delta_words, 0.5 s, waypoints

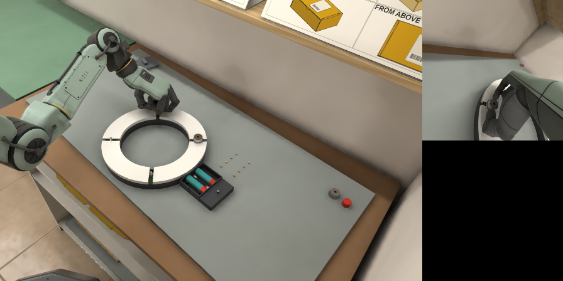R -132 701 795, 2 100 -1, 98 -2 -19, 16, tips 22 32 128, 23 79 130, 8 54 76, -13 52 68. Base. Camera 1510, 4 72 69, 100 -5 0

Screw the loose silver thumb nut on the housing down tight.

R right 3 away 2 tipaway 1 ccw 39 tipleft 1 close 1t500501500i499502500m500498513r500497510
